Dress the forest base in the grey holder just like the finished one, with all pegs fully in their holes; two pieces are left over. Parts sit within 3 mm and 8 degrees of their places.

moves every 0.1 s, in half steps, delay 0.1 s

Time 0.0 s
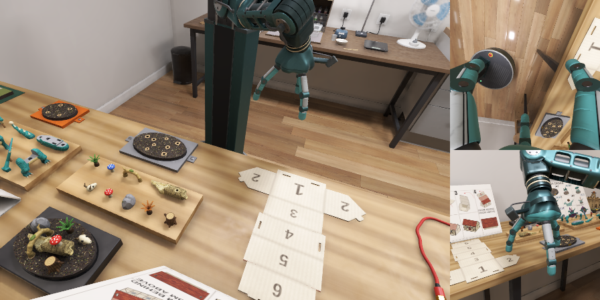C541 R549586405500600500437500422148t500416653i573542653m427542653e507533450

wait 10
R504494496500504500500t500506500i495497500m505497500
R508486489500512500500t500512500i490494500m510494500
R524466470500532500500t500511500i490494500m510494500
R539448451500552500500t500509500i491495500m509495500
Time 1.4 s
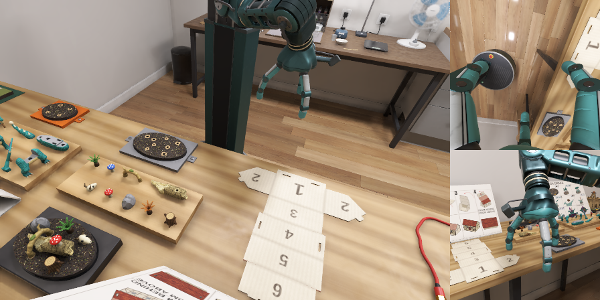C541 R550584404500600500432500426134t500425653i565538653m435538653e508532449

R556432431500572500500t500506500i491495500m509495500
R565426421500584500500t500505500i491495500m509495500
R570422417499586499500t500505500i491495500m509495500
R564422423499582499500t500507500i491495500m509495500
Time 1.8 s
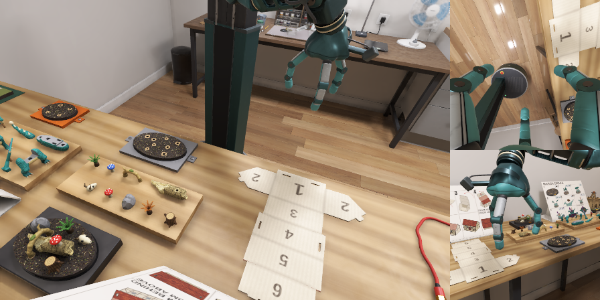C541 R562569389499600501404500471112t500433653i554531653m446531653e513522442

R547426440499564499500t500508500i491495500m509495500
R533436460499544499500t500508500i490494500m510494500
R515458479497524500500t500508500i490494500m510494500
R506478491t500508500i490494500m510494500
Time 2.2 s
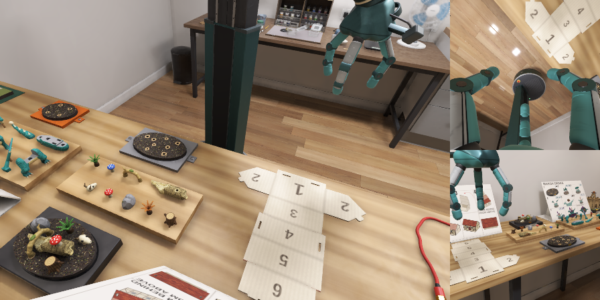C541 R572555378500600501401500513088t500443653i543525653m457525653e520508436

R501492499t500508500i489494500m511494500
Rt500509500i489494500m511494500
Rt500512500i489494500m511494500
Rt500512500i489493500m511493500
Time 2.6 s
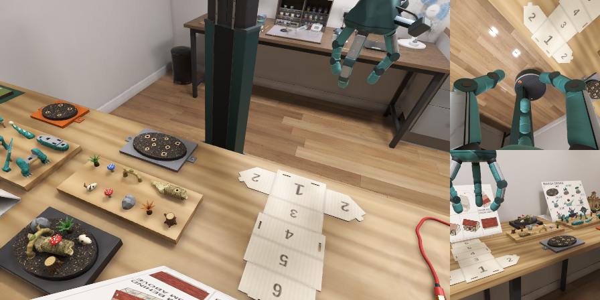C541 R572553377500600500401500514062t500453653i531518653m469518653e521507435

Rt500513499i489494499m511494499
Rt500513499i494497499m506497499
Rt500513500i496498500m504498500 B501500499
Ri499500500m501500500 B508500493
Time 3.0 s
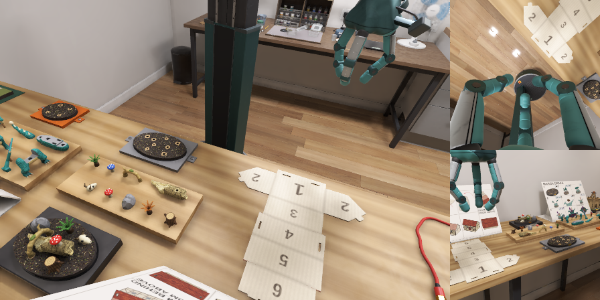C541 R572553377500600500401500514035t500470652i520512652m480512652e521507435

Rt500505498i489494496m511494496 B521500482
Rt500502500i499499500m501499500 B535499469
R487502490t500505498i496497498m504497498 B546498458
Rt500511496i491495495m509495495 B555497451
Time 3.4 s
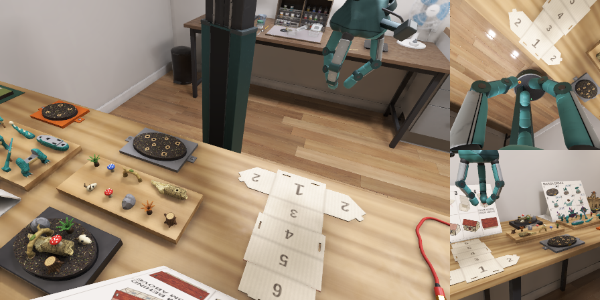C541 R558553366499600499402499520022t500477652i515509651m485509651e512507428

R487500493t500499500i501501500m499501500 B561497447
Rt500497502i505503503m495503503 B564497446
B562497447
B557497450
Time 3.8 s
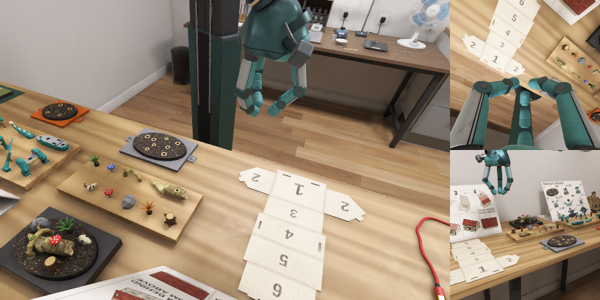C541 R513553337500600500407500536022t500479652i516509651m484509651e481507408

B548498457
B538499468
R507498504 B525499479
R511498506 B512499490
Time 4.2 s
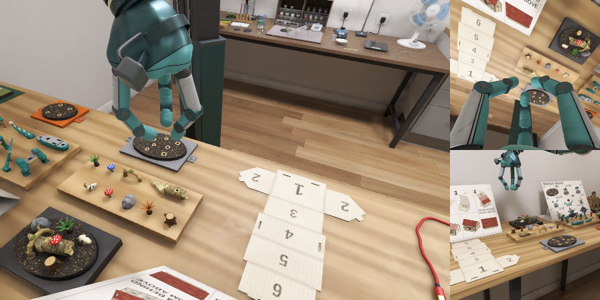C541 R478553322500600500411500546025t500478652i518510653m482510653e452507395

hold
hold
hold
hold
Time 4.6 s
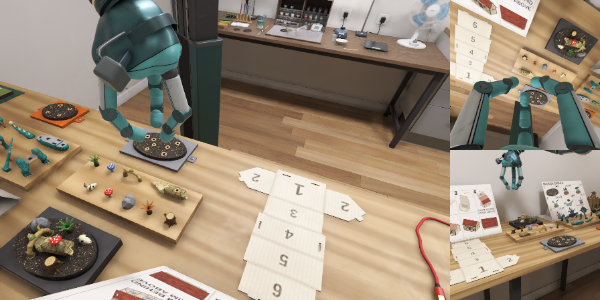C541 R478553322500600500412500547025t500478652i518510653m482510653e449507394

R494502497
hold
hold
hold
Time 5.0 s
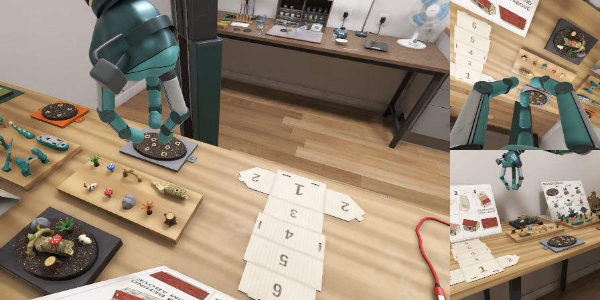C541 R477553321500600500412500547025t500478652i518510653m482510653e449507394

hold
R500506500
R497516500e500516500
R497528500e500530500
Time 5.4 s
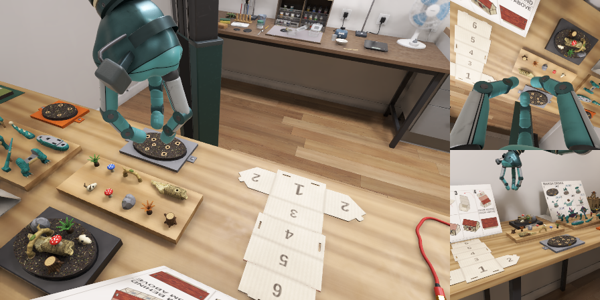C541 R477554322500600500412500547025t500478652i518510653m482510653e449507394

R499538501e500540500
R500546500e500542500
R500550500e500544500
R500548500e500544500
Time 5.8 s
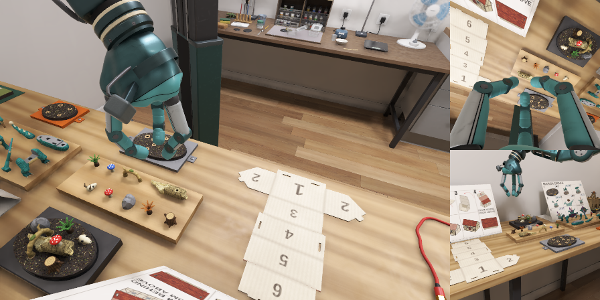C541 R477563322500600500412500547025t500478652i518510653m482510653e449514394

R500544500e500542500
R500542500e500542500
R500542500e500542500
R500540500e500542500
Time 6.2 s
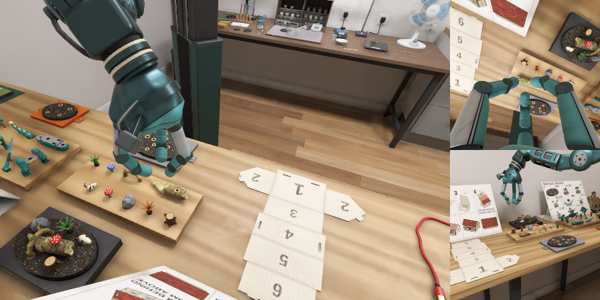C541 R477573321500600500412500547025t500478652i518510653m482510653e449524394

R500540500e500542500
R500542500e500542500
R500542500e500544500
R500542500e500544500
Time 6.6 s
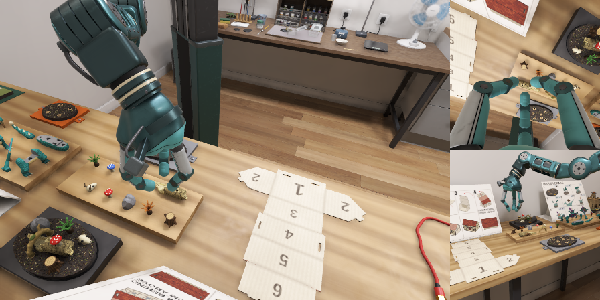C541 R477582321500600500412500547025t500478652i518510653m482510653e449532394

R500542500e500544500
R500544500e500544500
R499544501e500546500
R499544501e500546500
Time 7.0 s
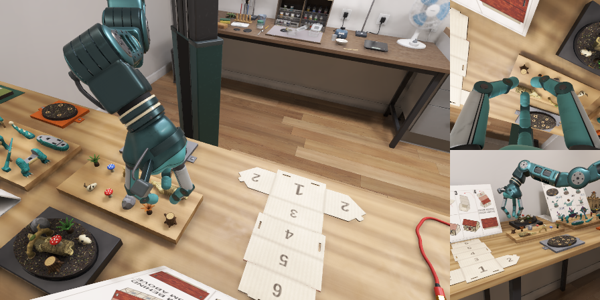C541 R477591321500600500412500547025t500478652i518510653m482510653e449542394

R500540500e500544500
R500534500e501542499
R501522501e501532499
R500510500
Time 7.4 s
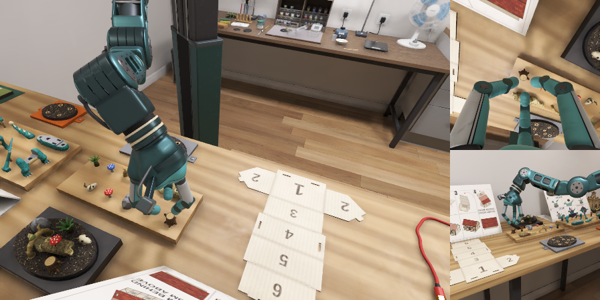C541 R477599321500600500412500547025t500478652i518510653m482510653e449551394

R500502500
hold
hold
hold
hold
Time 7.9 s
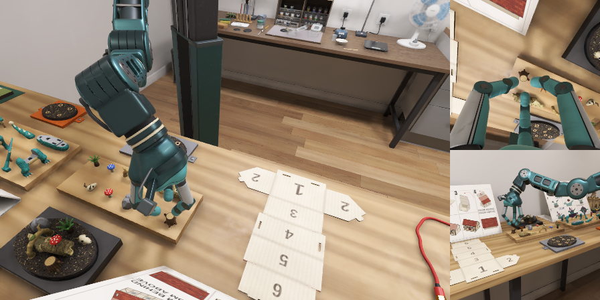C541 R477600322500600500412500547025t500478652i518510653m482510653e449553394

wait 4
R500492500
R500484500
R500472500
R500464500
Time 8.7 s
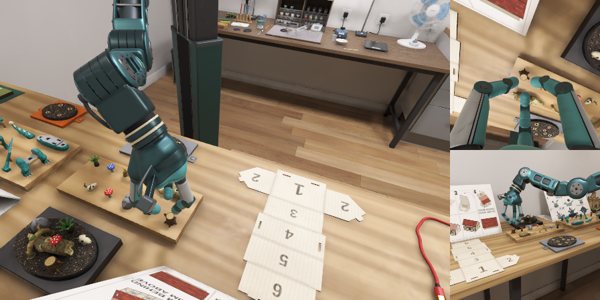C541 R477597321500600500412500547025t500478652i518510653m482510653e449553393

R501464501
R503472500500502500500
R503490500
R503510500
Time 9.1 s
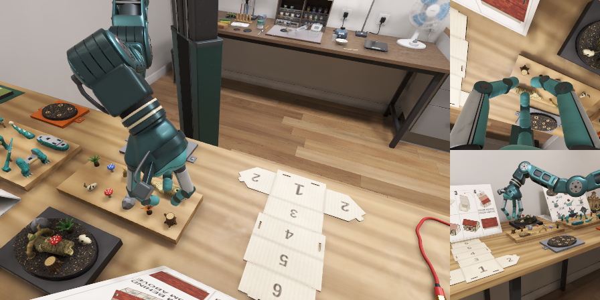C541 R477591321500600500412500548025t500478652i518510653m482510653e449550393

R503536500
R500558500
R500568500
R500568500
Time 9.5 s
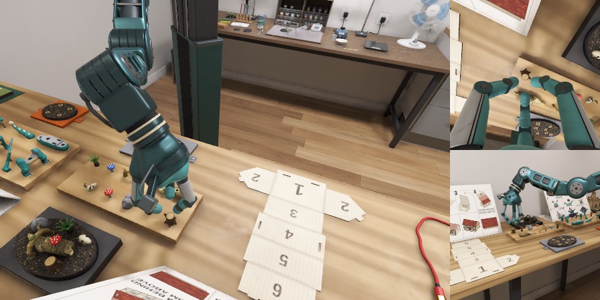C541 R478599321500600500412500548025t500478652i518510653m482510653e449552393

R500552500
R500534500
R500516500
R499506501
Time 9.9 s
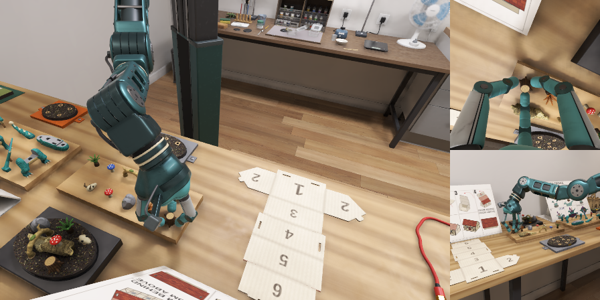C541 R478609321500600500412500548025t500478652i518510653m482510653e449554394

hold
Rt500502500i497498500m503498500
Rt500505500i495497500m505497500
hold
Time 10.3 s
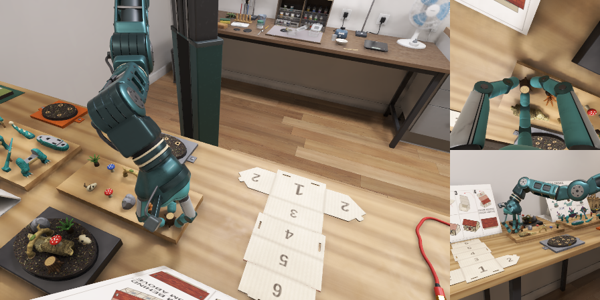C541 R478610321500600500412500548023t500479652i517510653m483510653e449555395

Rt500505500i495497500m505497500
Rt500505500i495497500m505497500
Rt500501499i497498498m503498498
R500500500t500504497i493496495m507496495
hold
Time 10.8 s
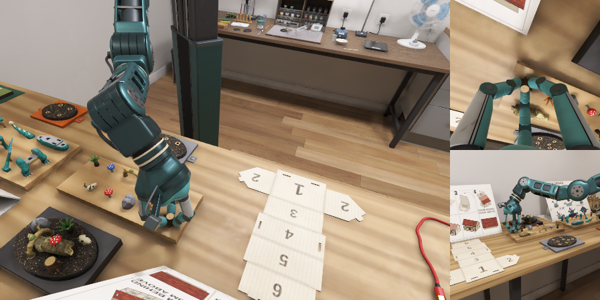C541 R478609321500600500412500548015t500483653i513508654m487508654e449555395

Ri494496497
Rm506497497
hold
hold
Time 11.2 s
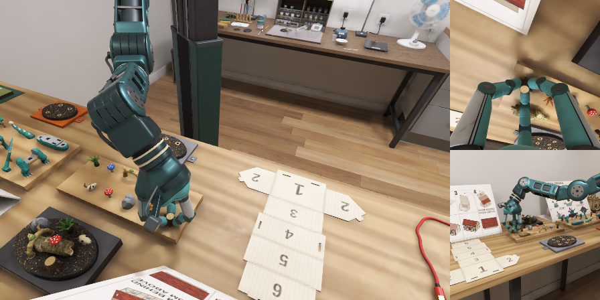C541 R478610321500600500412500548014t500484652i513507652m487507652e449555395

R500498500
R500490500e500492500
R500478500e500478500
R500466500e500466500
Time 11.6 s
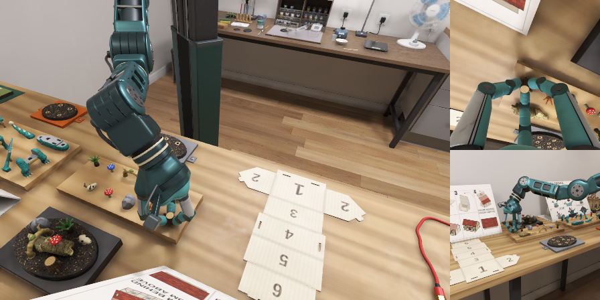C541 R478608321500600500412500548014t500484652i513507653m487507652e449554395

R500458500e500460500
R500448500e500460500
R500454500e500462500
R499462501e499464501
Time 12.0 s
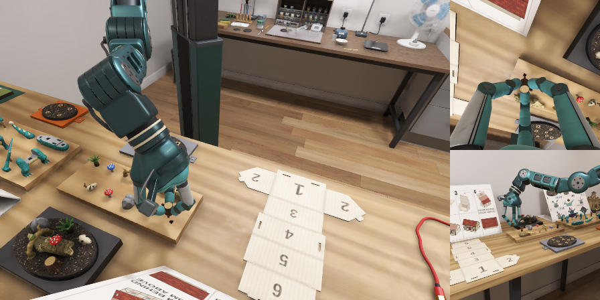C541 R478598321500600500412500548014t500484652i513507653m487507652e449546394

R500464503e499462501
R500458500e500458500
R500460500e500460500
R500462500e500462500
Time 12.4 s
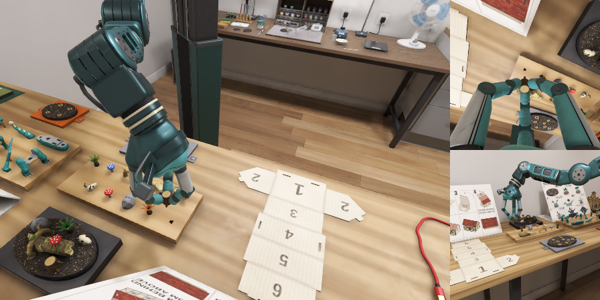C541 R478590321500600500412500548014t500484652i513507653m487507652e449538394

R500464500e499462501
R500462500e500462500
R500462500e499464501
R499462501e499464501
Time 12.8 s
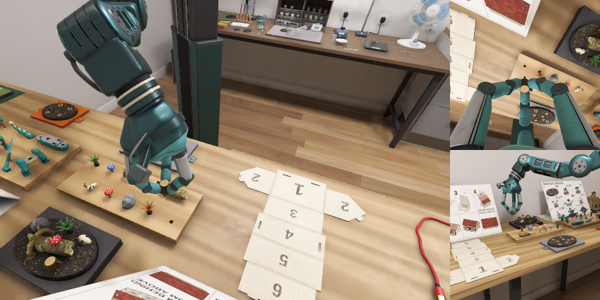C541 R478582321500600500412500548014t500484652i513507653m487507652e449530394

R499460501e499460501
R500460500e500458500
R500464500e500460500
R501462501e500462500
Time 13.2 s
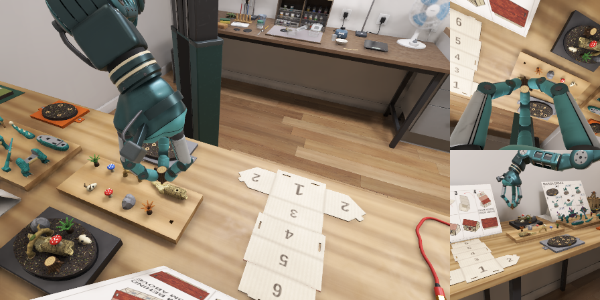C541 R478574321500600500412500548014t500484652i513507653m487507652e449522394

R500458500e500462500
R500462500i494495497m505496498e500462500
R500462500e500462500
R500464500e499462501
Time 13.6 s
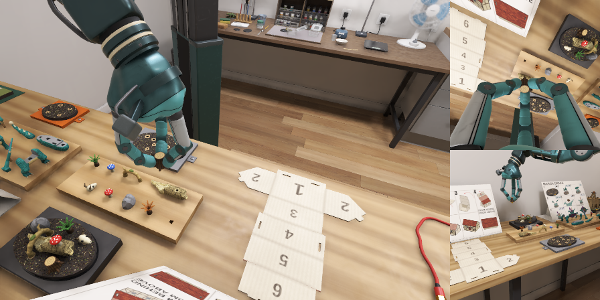C541 R478566321500600500412500548014t500484652i513507653m487507652e449514394

R500468500e499464501
R499478501e499466501
hold
R500498500i494495496m505496497
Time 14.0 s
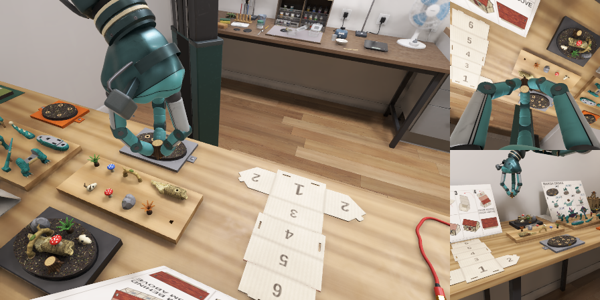C541 R478560321500600500412500548014t500484652i513507653m487507653e449506394

hold
hold
hold
R500498503499496499500i494495497m505496498
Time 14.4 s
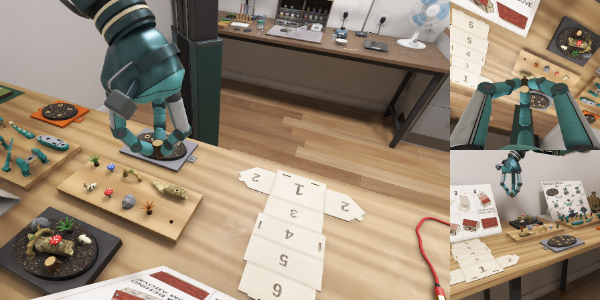C541 R478560321500600500412500548014t500484652i512507652m488507652e449505394

R499498507497490500500i494495497m505496498
R496498518494476503500i494495497m505496498
R495498531492462509500i494495497m505496497
R493500541486446514500i494495497m505496497
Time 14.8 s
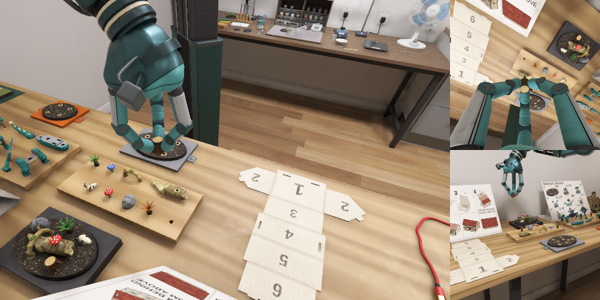C541 R477560324499600497407500536014t500484652i512507652m487507653e449508396

R494498547479434519500i494495497m505496497
R492496548471424524500i494495496m505496497
R491494547464418529500i494495496m505496497
R491492541457414533500i494495496m504496497
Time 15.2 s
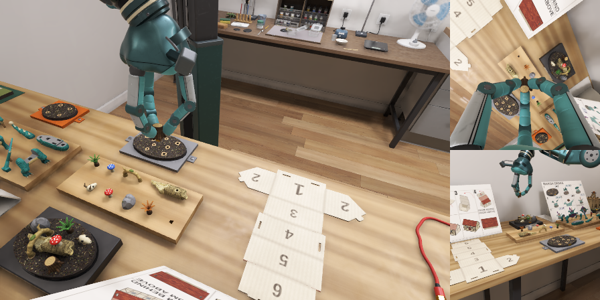C541 R476559333490596475401487489013t500484652i512507652m488507652e449520404

R489492537454412536500i495495497m504496498
R489498534452412540500i495495497m504496498
R491506533451414544500i495495497m505496498
R491524535458414549500i495495497m505496497
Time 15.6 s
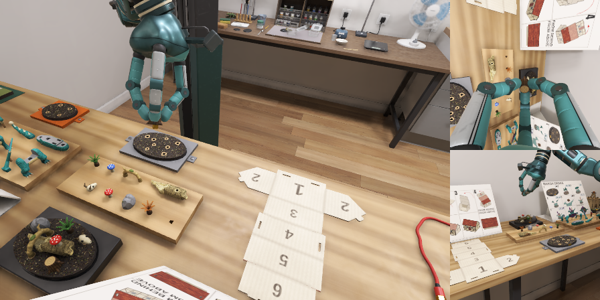C541 R473558339495579438433451444014t500484652i512507652m487507652e448534418

R489538540467414554500i495495497m505496497
R486554540478414560500i495495497m505496497
R486562540489414562500i495495497m504496498
R488568538501414562500i495495497m504496498
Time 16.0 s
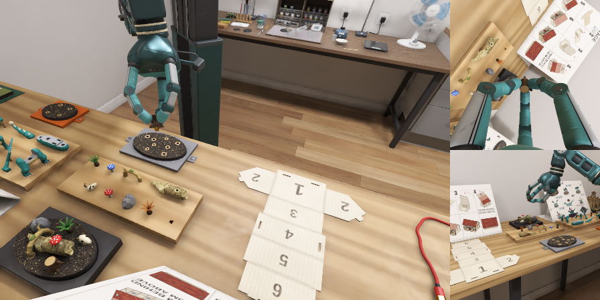C541 R471567347511564424499424435014t500484652i512507652m488507652e446544434

R491570535511418561500i495495497m504496498
R492572534522422558500i495495497m505495497
R492572537530426555500i495495497m505495497
R491572541537432550500i495495497m505495497
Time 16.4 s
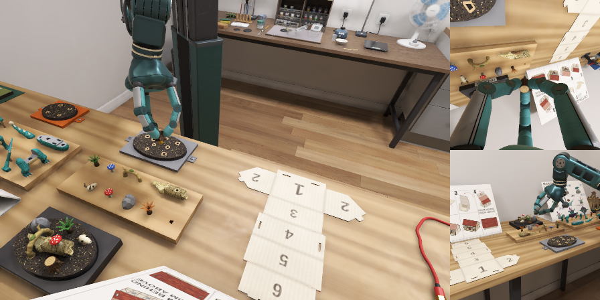C541 R469582355522579442565444448014t500484652i512507652m487507652e445546439

R489570545542438546500i495495497m504496498
R488566550546446539500i495495497m504496498
R487558551546452533500i495495497m504495497
R487546551541462529500i495495497m505495497
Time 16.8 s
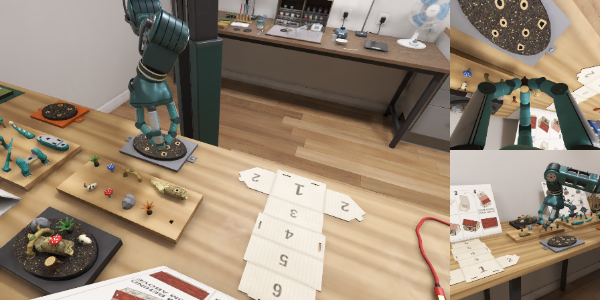C541 R466597366512597478594482473014t500484652i512507652m487507653e449544435

R489534545534472522500i495495497m504495497
R495520528521484512500i495495497m504495498
R499508510509494506500i495495497m504495498
Ri495495497m504495497
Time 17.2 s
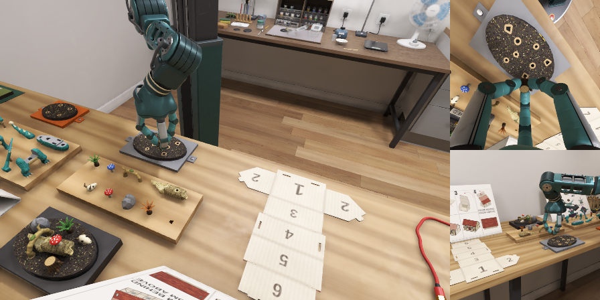C541 R464603375500600499599500488014t500484652i512507652m487507652e452542432

R500500500500500500500i495495497m504495497
Ri495495497m504495497
Ri495495497m504495497
Ri495495497m504495497
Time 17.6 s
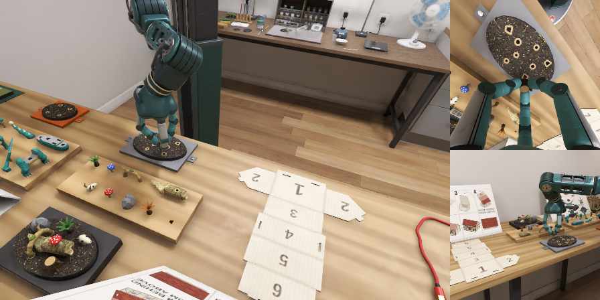C541 R464604375500600500599500489014t500484652i512507652m487507652e452541432

Ri495495497m504495498
Ri495495497m504495498
Rt500505498i495495497m504495498
R500502500i495495497m504495497
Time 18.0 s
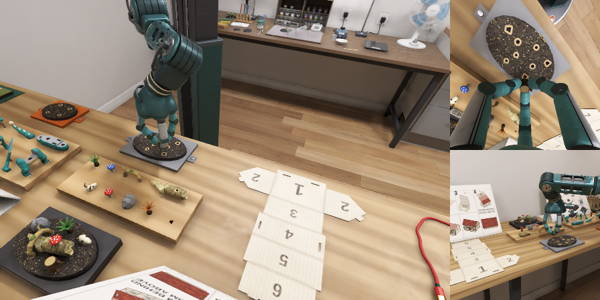C541 R464604375500600500599500488014t500484652i512507652m487507652e452541432

R501510501500506500500i495495497m504495497
R501518501500510500500i495495497m504495497
R501520501500508500500i495495497m504495498
R500516500i495495497m504495498
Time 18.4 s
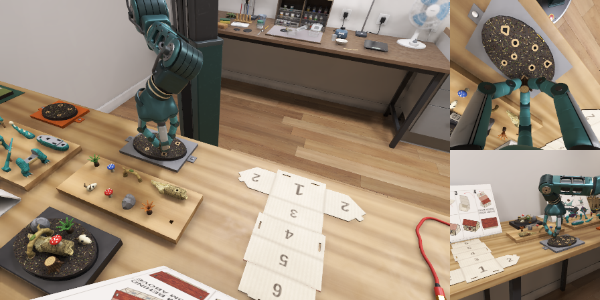C541 R464606375500600500599500484013t500484652i512507652m487507652e453541431

R500512500500502500500i495495497m504495498
R500510500i495495497m504495497
Ri495495497m504495497
Ri495495497m504495497
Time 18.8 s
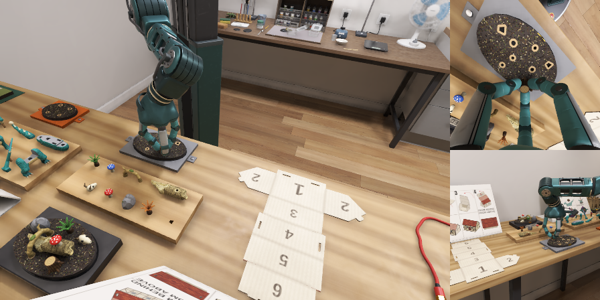C541 R464609375500600500599500483013t500484652i512507652m487507652e453541430

Ri495495497m504495498
Ri495495497m504495498
Ri495495497m504495498
R500504500i495495497m504495497
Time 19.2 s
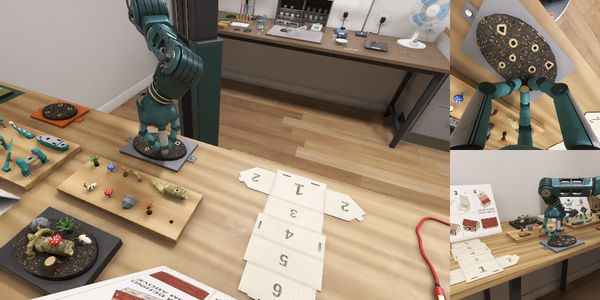C541 R464609375500600500599500483014t500484652i512507652m487507652e453541430

R500506500i495495497m504495497
R500506500i495495497m504495497
R500504500t500503499i497496498m503496498
Rt500501500i499499500m501499500
